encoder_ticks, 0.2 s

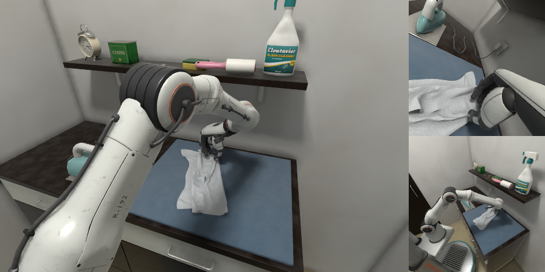R joints 60 41 80 33 64 -125, 527 -508 38, 11 -7 -99, 95 29 8, 28, tips 22 42 177, 34 91 178, 8 91 178, -14 57 94, -30 56 85. Torso joints 495. Camera -129 -153 578, 77 -37 -51, -43 -90 0
2728,2510,2962,2426,2773,631,28,22,42,177,34,91,178,8,91,178,-14,57,94,-30,56,85,495

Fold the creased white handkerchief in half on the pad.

2726,2513,2956,2425,2773,634,20,23,50,175,33,85,177,8,87,177,-14,57,92,-29,56,83,495
